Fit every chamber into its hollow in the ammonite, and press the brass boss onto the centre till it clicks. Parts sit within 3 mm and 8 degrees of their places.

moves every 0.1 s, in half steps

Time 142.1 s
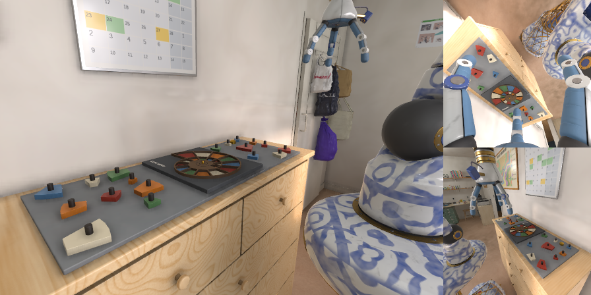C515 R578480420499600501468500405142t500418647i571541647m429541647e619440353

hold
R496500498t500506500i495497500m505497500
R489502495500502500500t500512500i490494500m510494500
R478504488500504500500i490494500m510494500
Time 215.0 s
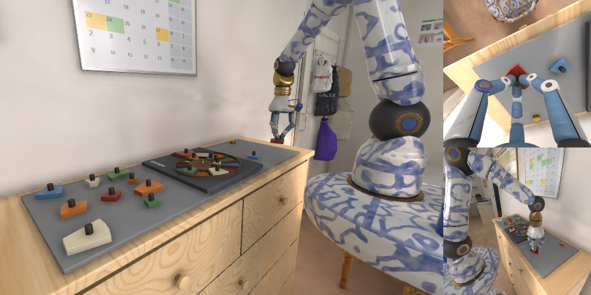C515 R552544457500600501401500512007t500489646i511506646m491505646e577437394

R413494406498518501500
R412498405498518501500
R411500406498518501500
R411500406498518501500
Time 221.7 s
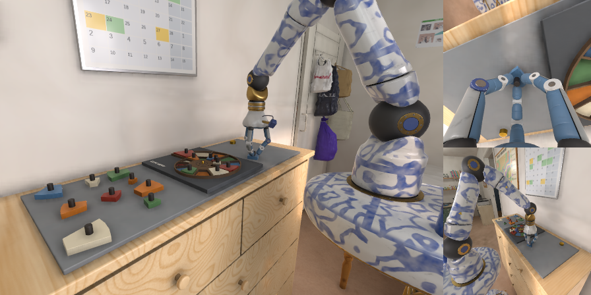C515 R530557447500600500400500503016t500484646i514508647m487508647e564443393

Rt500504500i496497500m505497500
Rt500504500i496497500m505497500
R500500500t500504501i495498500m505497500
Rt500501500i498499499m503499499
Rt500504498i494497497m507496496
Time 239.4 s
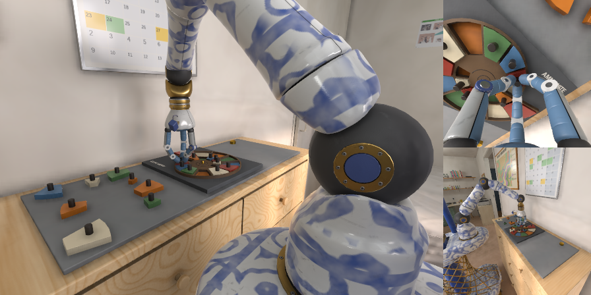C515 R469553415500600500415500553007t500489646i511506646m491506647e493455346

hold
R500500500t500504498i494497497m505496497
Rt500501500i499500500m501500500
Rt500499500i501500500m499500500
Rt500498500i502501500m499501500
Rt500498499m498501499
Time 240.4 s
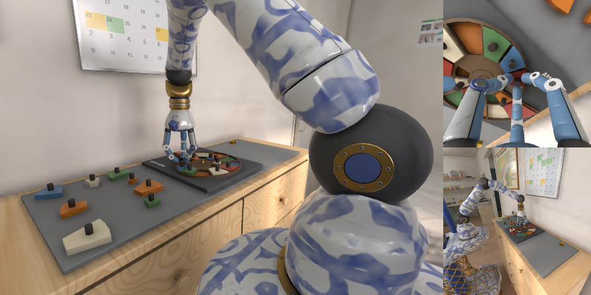C515 R469553415500600500415500553019t500483646i516509647m485509647e493455346

R500488500
R499476498t500498500i502501500m498501500
R491468494500504500500t500498500
R478466488500508500500
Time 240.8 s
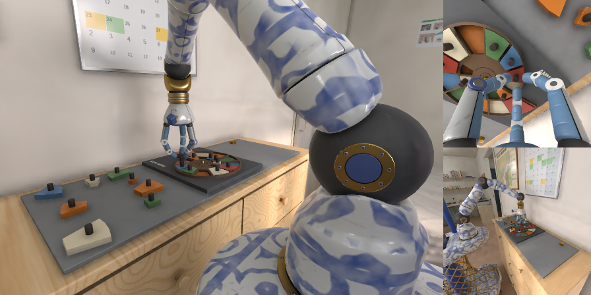C515 R468548415499600500416499555023t500481646i517510647m483510647e494454344

R453474476500516500500
R431486464500526500500
R408496453500534500500e456518467
R392500447500538500500
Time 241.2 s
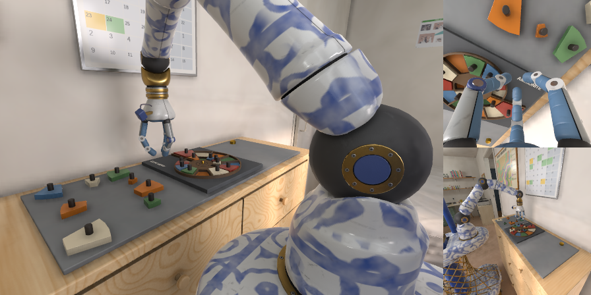C515 R452546407500600500428500570024t500480646i517510647m483510647e489455339

R386500441500542500500
R384500441498544501500
R385500440499542503500
R387500443499540503500
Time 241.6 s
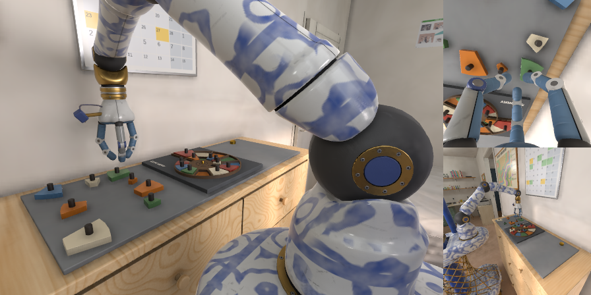C515 R428546394500600500452500588024t500480646i517510647m483510647e478462333

R407500451501534502500
R430500463501528502500
R457502478499516503500
R479502490498508501500
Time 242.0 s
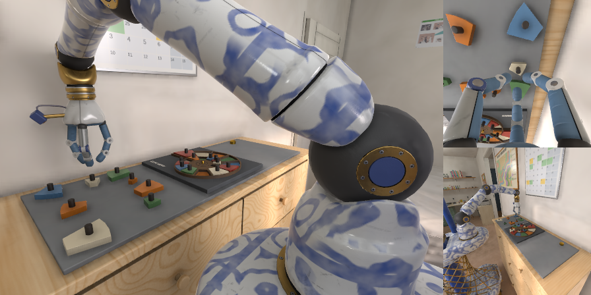C515 R415546387499600500468500595024t500480646i517510647m483510647e472469330

R493504497
R497506499
R500504500
R501502502
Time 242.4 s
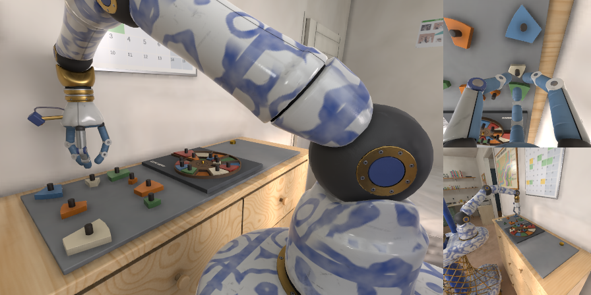C515 R415547387499600500469500595024t500480646i517510647m483510647e471470330

hold
hold
R501512502
R501522502
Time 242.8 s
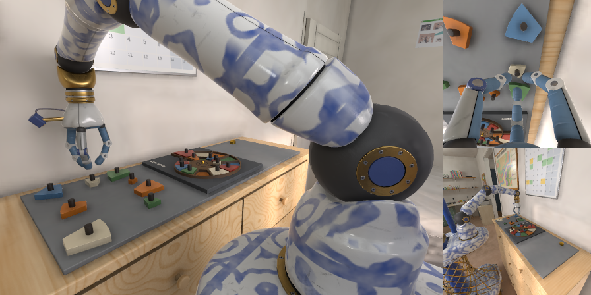C515 R415549388499600500469500595024t500480646i517510647m483510647e471470331

R501530502
R501532502
R501530502e489512495
R500524500t500502500i497499500m503498500
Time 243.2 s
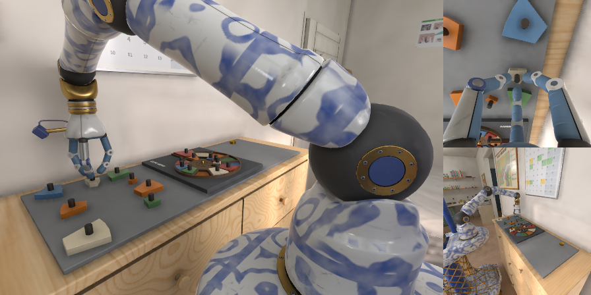C515 R415555388499600499469500595024t500480646i517510647m483510647e470472331

R500516500t500504500i495497500m505497500
R501510502t500504500
Rt500504501i495497500m505497500
Rt500504501i495497500m505497500
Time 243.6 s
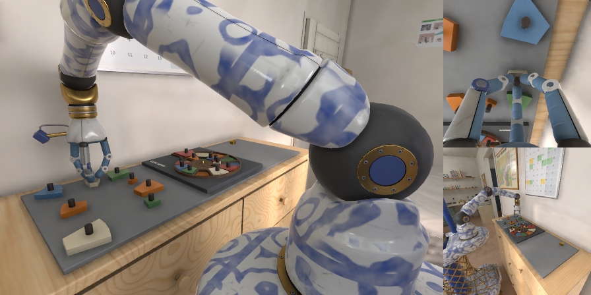C515 R415557388499600499469500595012t500485647i512507647m488507647e469473330

Rt500505500i495497500m505497500
Rt500506499i495497499m505497499
Rt500504498i496498497m504498497
Rt500506497i492495495m508495495
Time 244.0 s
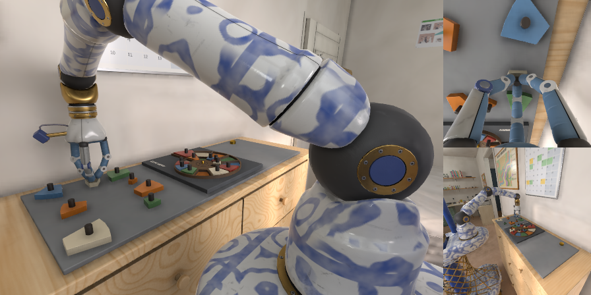C515 R415557388499600500469500595008t500487647i510506647m490506647e469473330

R500498500t500509495i488493492m512493492
R500490500
R503480501
R509464506500498500500
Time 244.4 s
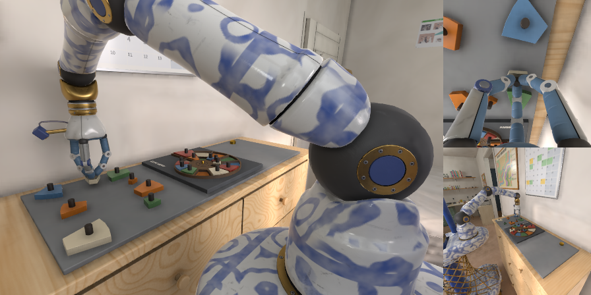C515 R415554388499600500469500595007t500488647i510506647m491505647e469472330

R521454513500494500500
R540450524500488500500
R559456535500484500500
R577470550500478500500
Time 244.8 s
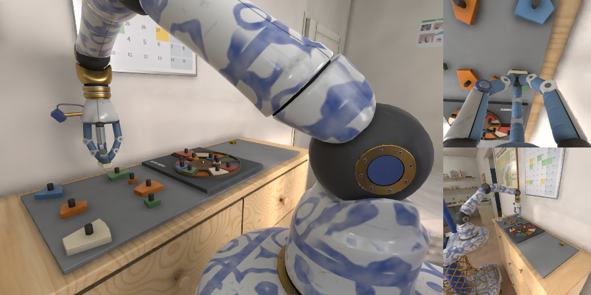C515 R424545394499600500460500592007t500488647i510506647m491505647e474466332

R592482559500474500500
R598492560499472498500
R598498560499472498500
R596500561500472500500e532484529
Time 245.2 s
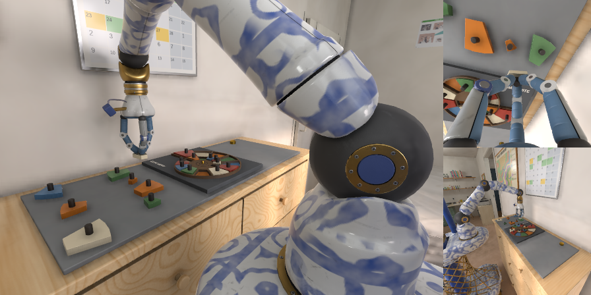C515 R444543406499600499442500582007t500488647i510506647m491505647e483459338

R599500562502472499500
R599498562502472499500
R595500559500474500500
R578506549500478500500
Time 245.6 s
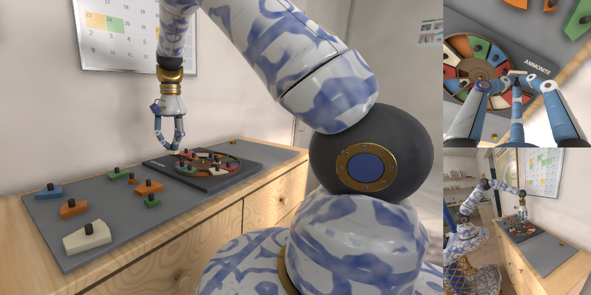C515 R464544419498600500428499569007t500488647i510506647m491505647e490457345

R562510538501482497500
R536520522501490497500
R518526512500496500500
R508526504500498500500
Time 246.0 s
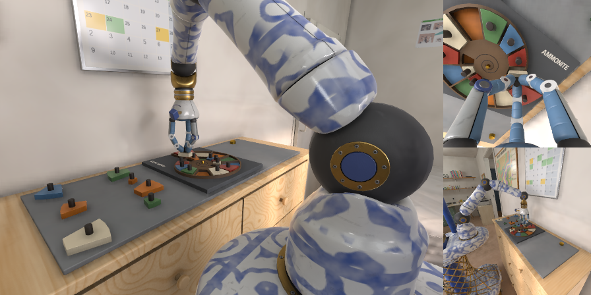C515 R471548423499600500423499564007t500488647i510506647m491505647e493457350

R503518501
R499512498
hold
hold
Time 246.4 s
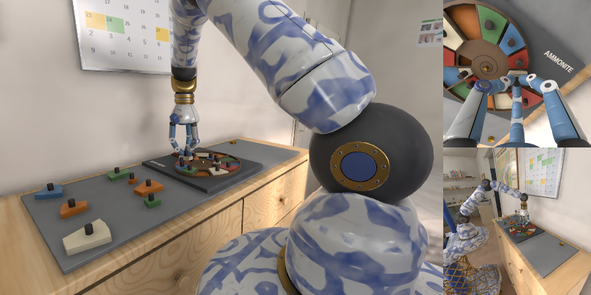C515 R471550423499600500423500564007t500488647i510506647m491505647e493458350

hold
R500502500500498500500
R498506501502496499500
R498510501501494497500
R500510500
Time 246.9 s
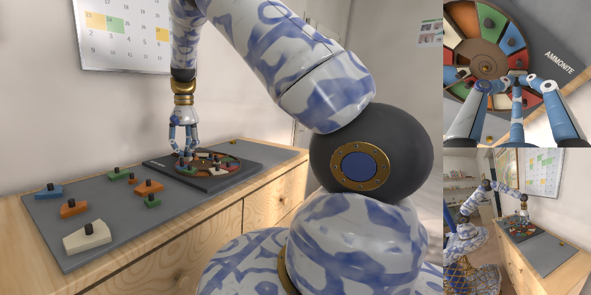C515 R471551423500600500421500562007t500488647i510506647m491505647e492459350

R500510500
R500512500
R500510500
hold
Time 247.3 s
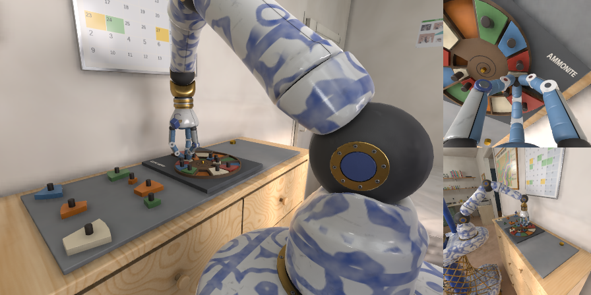C515 R471553423501600500421501561007t500488647i510506646m491505646e492460351

Rt500509495m512495494
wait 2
R500502500t500505498i495497497m506497497
Rt500500501i500499500m500499500
Rt500499500i501500500m499500500
Rt500498500i501501500m499501500
Rt500498499i502501499m498501499
Rt500497500i502502500m497502500
Rt500496500i505503500m494503500
